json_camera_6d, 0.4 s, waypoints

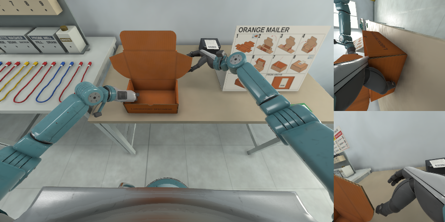R 103 -236 603, -87 26 43, -3 -88 48, 72, tips 15 3 125, 21 90 125, 4 91 125. L -186 -75 622, -10 -15 98, -99 -1 -10, 3, tips 14 -38 123, 21 -56 124, 4 -56 125. Base. Head 1 57. Camera 501, 0 -55 -84
{"right": {"position": [0.103, -0.236, 0.603], "rotation": [-0.501, -0.405, -0.765, -0.030, -0.875, 0.483], "gripper": 0.072, "thumb": [0.015, 0.003, 0.125], "index": [0.021, 0.090, 0.125], "middle": [0.004, 0.091, 0.125]}, "left": {"position": [-0.186, -0.075, 0.622], "rotation": [-0.026, 0.988, 0.153, -0.995, -0.010, -0.103], "gripper": 0.003, "thumb": [0.014, -0.038, 0.123], "index": [0.021, -0.056, 0.124], "middle": [0.004, -0.056, 0.125]}, "base": [0.000, 0.000, 0.000], "head": [0.017, 0.991]}

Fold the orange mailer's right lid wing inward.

{"right": {"position": [0.088, -0.205, 0.576], "rotation": [-0.501, -0.402, -0.766, -0.039, -0.874, 0.484], "gripper": 0.072, "thumb": [0.015, 0.003, 0.125], "index": [0.021, 0.090, 0.126], "middle": [0.004, 0.091, 0.126]}, "left": {"position": [-0.189, -0.068, 0.632], "rotation": [-0.036, 0.984, 0.176, -0.994, -0.017, -0.110], "gripper": 0.000, "thumb": [0.020, -0.073, 0.104], "index": [0.020, -0.037, 0.114], "middle": [0.005, -0.043, 0.118]}, "base": [0.000, 0.000, 0.000], "head": [0.017, 0.991]}
